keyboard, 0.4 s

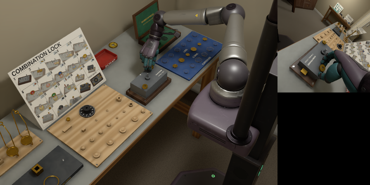R 67 1188 1350, 0 100 0, -49 0 -87, 30, tips 15 24 125, 24 69 125, 6 69 125, -10 40 66, -22 39 60. Base. Camera 1272, 0 71 70, 100 0 0

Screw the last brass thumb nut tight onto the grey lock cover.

> a1 w1 x25 thumb 1 9 -2 index 0 -6 0 middle 0 -6 0
